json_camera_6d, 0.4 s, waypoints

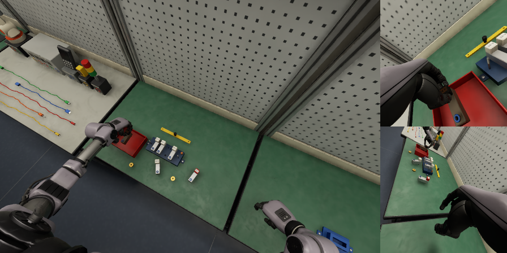R 291 351 672, 0 45 90, -46 -80 40, 21, tips 15 21 124, 23 72 125, 5 43 74, -11 40 66, -27 37 59. L -361 30 969, 0 44 90, -47 79 -39, 17, tips 15 -29 124, 22 -61 125, 5 -61 125, -12 -43 56, -28 -40 51. Base. Camera 1806, 0 -44 -90
{"right": {"position": [0.291, 0.351, 0.672], "rotation": [-0.890, 0.408, -0.204, -0.456, -0.797, 0.396], "gripper": 0.021, "thumb": [0.015, 0.021, 0.124], "index": [0.023, 0.072, 0.125], "middle": [0.005, 0.043, 0.074], "ring": [-0.011, 0.040, 0.066], "little": [-0.027, 0.037, 0.059]}, "left": {"position": [-0.361, 0.030, 0.969], "rotation": [0.881, 0.427, -0.203, -0.473, 0.791, -0.388], "gripper": 0.017, "thumb": [0.015, -0.029, 0.124], "index": [0.022, -0.061, 0.125], "middle": [0.005, -0.061, 0.125], "ring": [-0.012, -0.043, 0.056], "little": [-0.028, -0.040, 0.051]}, "base": [0.000, 0.000, 0.000]}

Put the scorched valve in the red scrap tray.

{"right": {"position": [0.291, 0.350, 0.672], "rotation": [-0.890, 0.407, -0.205, -0.456, -0.797, 0.395], "gripper": 0.021, "thumb": [0.015, 0.021, 0.124], "index": [0.022, 0.071, 0.125], "middle": [0.005, 0.043, 0.073], "ring": [-0.012, 0.041, 0.065], "little": [-0.027, 0.037, 0.059]}, "left": {"position": [-0.362, 0.046, 1.005], "rotation": [0.878, 0.434, -0.202, -0.478, 0.784, -0.397], "gripper": 0.002, "thumb": [0.016, -0.046, 0.119], "index": [0.021, -0.054, 0.123], "middle": [0.005, -0.053, 0.122], "ring": [-0.012, -0.042, 0.056], "little": [-0.028, -0.040, 0.051]}, "base": [0.000, 0.000, 0.000]}
